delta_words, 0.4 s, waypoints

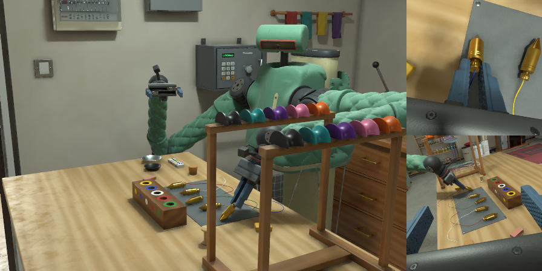R -147 258 1717, 23 7 -97, -97 0 -23, 110. L 97 488 1183, -48 84 -26, -48 0 88, 12. Camera 537, 0 24 97, 100 0 0

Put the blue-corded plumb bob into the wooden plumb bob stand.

R right 0 tipaway 0 L left 28 up 91 near 1 cw 1 close 1
